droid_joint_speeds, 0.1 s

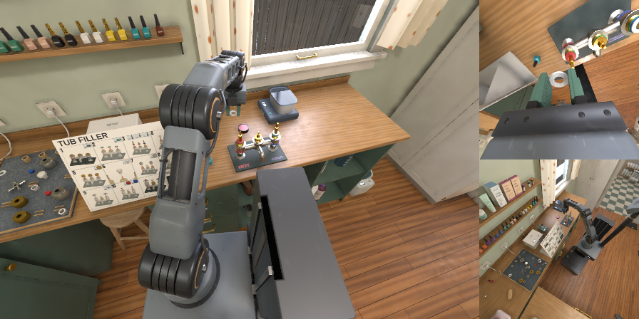R joints 106 38 68 1 74 -10, -95 -531 258, 1 1 -100, -99 11 -1, 30. Torso joints 579. Base. Head -95 52. Camera -66 92 739, -5 -61 -79, -100 9 0

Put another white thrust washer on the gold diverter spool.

[0.34, 0.27, 0.00, -0.04, -0.28, -0.93, 0.71, 0.000, 0.000, 0.000, 0.00, 0.00, 0.00]
